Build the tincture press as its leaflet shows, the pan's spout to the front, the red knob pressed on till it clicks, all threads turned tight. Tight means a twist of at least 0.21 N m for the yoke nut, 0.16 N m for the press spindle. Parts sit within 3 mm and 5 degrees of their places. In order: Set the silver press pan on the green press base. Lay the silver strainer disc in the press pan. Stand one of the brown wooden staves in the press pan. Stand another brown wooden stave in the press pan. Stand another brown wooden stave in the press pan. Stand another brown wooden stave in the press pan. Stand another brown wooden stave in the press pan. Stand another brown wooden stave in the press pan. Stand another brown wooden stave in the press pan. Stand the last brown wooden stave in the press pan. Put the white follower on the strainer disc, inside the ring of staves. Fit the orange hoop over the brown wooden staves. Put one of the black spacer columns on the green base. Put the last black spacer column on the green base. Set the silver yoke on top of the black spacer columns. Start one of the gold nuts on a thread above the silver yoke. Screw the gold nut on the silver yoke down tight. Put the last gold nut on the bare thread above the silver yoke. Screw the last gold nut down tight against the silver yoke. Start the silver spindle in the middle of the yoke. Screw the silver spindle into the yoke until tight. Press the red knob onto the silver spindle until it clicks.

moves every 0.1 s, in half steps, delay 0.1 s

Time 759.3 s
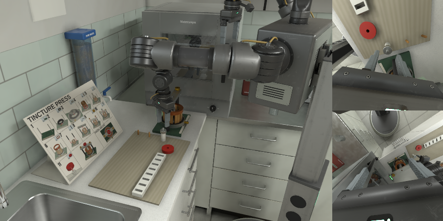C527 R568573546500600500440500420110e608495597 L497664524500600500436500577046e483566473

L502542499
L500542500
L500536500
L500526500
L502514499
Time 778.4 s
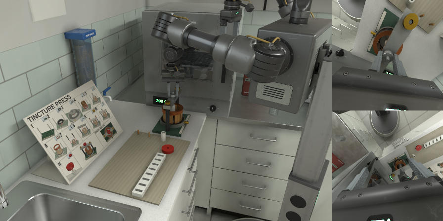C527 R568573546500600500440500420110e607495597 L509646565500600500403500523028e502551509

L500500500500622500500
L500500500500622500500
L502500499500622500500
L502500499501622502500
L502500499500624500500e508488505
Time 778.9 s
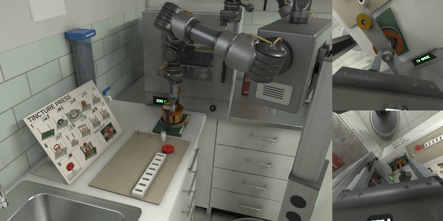C527 R568573546500600500440500420110e607495597 L509646565500600500470500596028e505544511

L502500499500622500500e503498503
L502500499500622500500e500502500
L502500499500624500500e503498501
L502500499500624500500e500500500
L502500499500624500500e500498500
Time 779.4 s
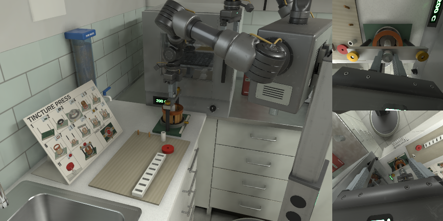C527 R568573546500600500440500420110e608495597 L509646565500600500560500580028e506544512

L502500499500620500500e499498498
L501500497500622500500e497502497
L501500497500622500500e497504499
L501500497500624500500e499498498
L501500497500622500500e500500500
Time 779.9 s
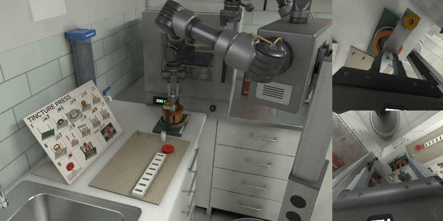C527 R568573546500600500440500420110e607495597 L509647565500600500598500479028e506544512

L499500498500622500500e499500498
L499500498500622500500e497504499
L499500498500624500500e497504499
L499500498500622500500
L499500498500620500500
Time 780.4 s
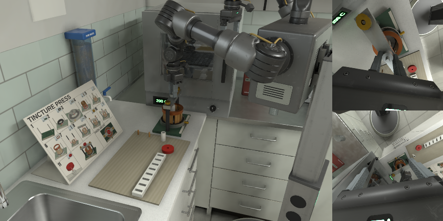C527 R568573546500600500440500420110e607495597 L509647565500600500531500405028e506543512

L500500500500614500500
L500500500500576500500
L500498500500526500510
L500498500500460500508
L500498500500410500500
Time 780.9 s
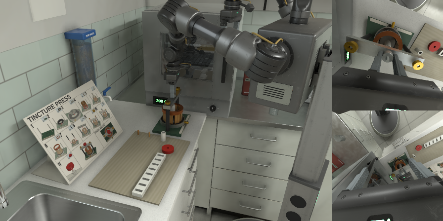C527 R568573546500600500440500420110e607495597 L509647565500600500481500402029e508540513

L500500500500382500500
L499500498500378500500
L500500500500378500500
L500500500500378500500
L500500500500378500500
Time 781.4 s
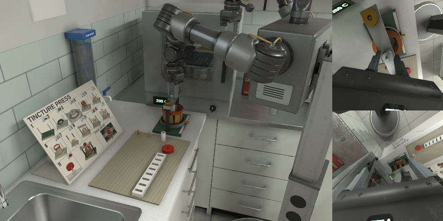C527 R568573546500600500440500420110e607495597 L509646565500600500578500437036e503548510

L502500499500378500500
L500500500500378500500
L500500500500378500500
L500500500500378500500e495518498
L500500500500378500500e497510499
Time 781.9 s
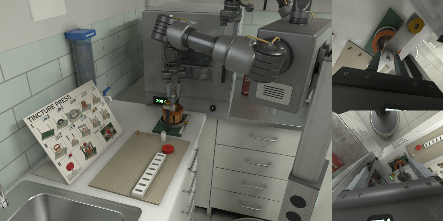C527 R568573546500600500440500420110e607495597 L509646565500600500597500526036e501554509

L502500499500380500500e500500500
L502500499500378500500e501502502
L500500500500376500500e503494503
L500500500500378500500
L500500500500378500500e500500500
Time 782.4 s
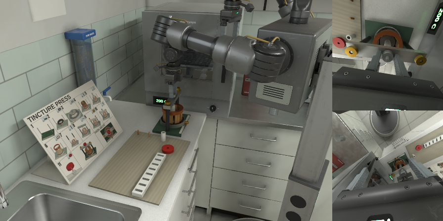C527 R568573546500600500440500420110e607495597 L509647565500600500527500596036e500555509

L500500500500378500500e500500500
L500500500500378500500e503492503
L502500499499378498500e500502500
L502498499500378500500e500500500
L500500500500378500500e499498498
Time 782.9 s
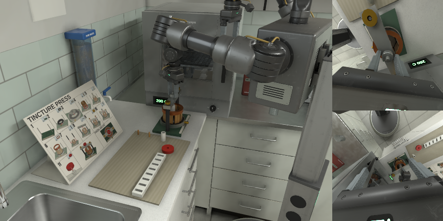C527 R568573546500600500440500420110e607495597 L509647565500600500431500572036e500555509

L500500500500378500500e500500500
L500500500500376500500e500500500
L500500500500378500500e500500500
L500500500500378500500e500500500
L500500500500378500500e500502500
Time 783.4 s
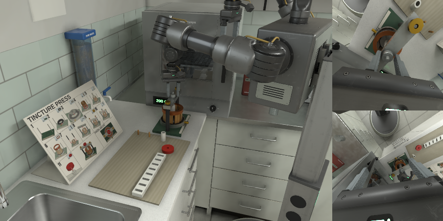C527 R568573546500600500440500420110e607495597 L509647565500600500403500477036e500555509

L500498500500384500500
L500500500500424500500
L499500498500468500500
L499500498
L502500499500500500483
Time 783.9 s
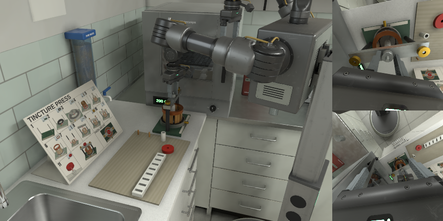C527 R568573546500600500440500420110e608495597 L509647565499600500437500422036e500557509

hold
hold
hold
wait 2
L500500500500546500500
L500500500500592500500e504476501
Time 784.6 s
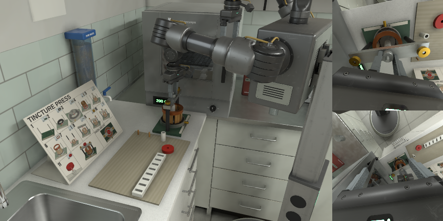C527 R568573546500600500440500420110e608495597 L509647565500600500436500423028e500557509

L500500500500622500500
L500500500500622500500
L500500500500622500500e510470505
L500500500500622500500
L500500500500624500500
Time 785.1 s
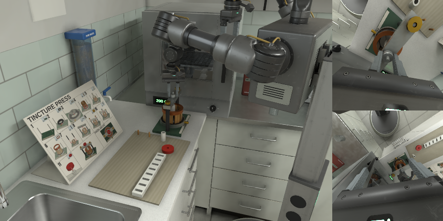C527 R568573546500600500440500420110e607495597 L509647565500600500400500502028e502551509

L500500500500622500500e516470509
L500500500500622500500
L502500499500622500500
L502500499500622500500e506492504
L502500499498622501500e501502502
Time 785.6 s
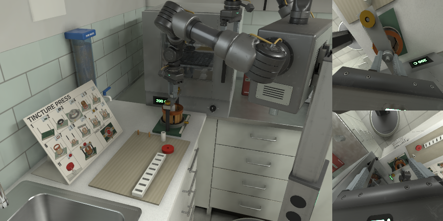C527 R568573546500600500440500420110e608495597 L509647565500600500451500587028e505544511

L502500499500622500500e498506501
L502500499500622500500e501500502
L502500499500622500500e501500502
L502500499500624500500e503496501
L502500499500624500500e500502500
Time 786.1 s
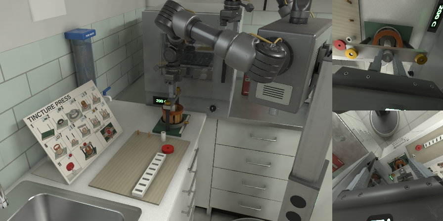C527 R568573546500600500440500420110e607495597 L509647565500600500551500586028e506544512

L502500499500622500500e497506499
L502500499500622500500
L501500497500622500500e501500502
L501500497500624500500e500500500
L499500498500620500500e497504499
